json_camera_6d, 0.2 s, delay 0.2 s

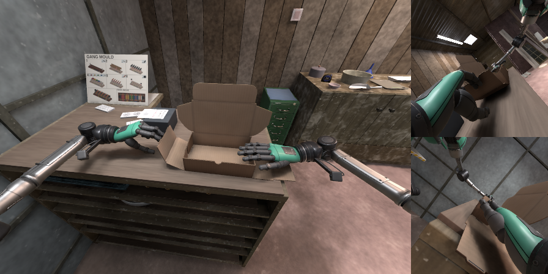R 183 119 527, -61 62 49, -79 -46 -41, 29, tips 55 104 74, 27 143 97, 4 153 102, -18 146 96, -39 123 85. L -176 31 540, 76 49 42, -65 60 47, 55, tips 15 -12 124, 23 -82 125, 6 -82 125, -10 -40 66, -21 -39 60. Base. Head 6 32. Camera 422, -1 -78 -63
{"right": {"position": [0.183, 0.119, 0.527], "rotation": [0.026, 0.637, -0.770, -0.791, -0.459, -0.406], "gripper": 0.029, "thumb": [0.055, 0.104, 0.074], "index": [0.027, 0.143, 0.097], "middle": [0.004, 0.153, 0.102], "ring": [-0.018, 0.146, 0.096], "little": [-0.039, 0.123, 0.085]}, "left": {"position": [-0.176, 0.031, 0.540], "rotation": [0.027, 0.631, -0.776, -0.647, 0.603, 0.468], "gripper": 0.055, "thumb": [0.015, -0.012, 0.124], "index": [0.023, -0.082, 0.125], "middle": [0.006, -0.082, 0.125], "ring": [-0.010, -0.040, 0.066], "little": [-0.021, -0.039, 0.060]}, "base": [0.000, 0.000, 0.000], "head": [0.099, 0.552]}

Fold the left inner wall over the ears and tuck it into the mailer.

{"right": {"position": [0.186, 0.134, 0.541], "rotation": [0.012, 0.593, -0.805, -0.816, -0.459, -0.350], "gripper": 0.015, "thumb": [0.055, 0.104, 0.074], "index": [0.030, 0.134, 0.107], "middle": [0.004, 0.153, 0.102], "ring": [-0.018, 0.147, 0.096], "little": [-0.045, 0.109, 0.097]}, "left": {"position": [-0.123, 0.036, 0.537], "rotation": [0.028, 0.630, -0.776, -0.544, 0.661, 0.517], "gripper": 0.040, "thumb": [0.015, -0.014, 0.124], "index": [0.023, -0.079, 0.126], "middle": [0.006, -0.079, 0.125], "ring": [-0.010, -0.040, 0.066], "little": [-0.021, -0.039, 0.059]}, "base": [0.000, 0.000, 0.000], "head": [0.097, 0.552]}
